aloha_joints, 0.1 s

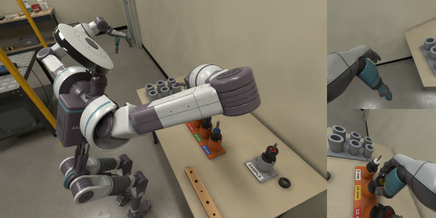R joints 163 49 -142 127 73 -31 46, 634 -139 167, 0 -1 -100, 79 61 -1, 40, tips 22 28 153, 34 88 154, 9 89 154. L joints 97 96 -48 110 88 -70 16, 602 588 330, 0 0 -100, -100 0 0, 119, tips 22 14 152, 30 -130 154, 6 -130 154. Torso joints 386. Camera -47 -740 916, 44 59 -68, 74 -66 -10
[1.689, 1.675, -0.842, 1.916, 1.544, -1.225, 0.284, 1.00, 0.022, 0.014, 0.152, 0.030, -0.130, 0.154, 0.006, -0.130, 0.154, 2.839, 0.852, -2.472, 2.215, 1.271, -0.534, 0.809, 0.34, 0.022, 0.028, 0.153, 0.034, 0.088, 0.154, 0.009, 0.089, 0.154, 0.386]

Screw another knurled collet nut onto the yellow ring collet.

[1.688, 1.674, -0.842, 1.916, 1.543, -1.225, 0.285, 1.00, 0.022, 0.014, 0.152, 0.030, -0.130, 0.154, 0.006, -0.130, 0.154, 2.703, 0.903, -2.287, 2.273, 1.045, -0.835, 1.223, 0.21, 0.025, 0.058, 0.144, 0.032, 0.072, 0.150, 0.009, 0.074, 0.149, 0.386]
